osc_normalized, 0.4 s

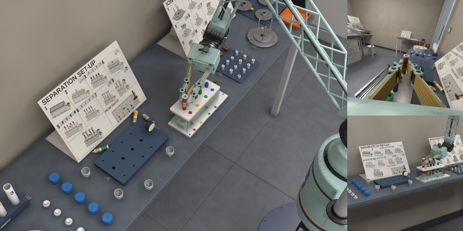R 672 105 152, -24 94 -23, 97 25 0, 15. Camera 30 1064 1492, 37 -50 -78, -80 -60 1

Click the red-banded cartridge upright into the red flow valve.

[0.000, 0.001, 0.000, 0.000, 0.000, 0.000, 0.38]
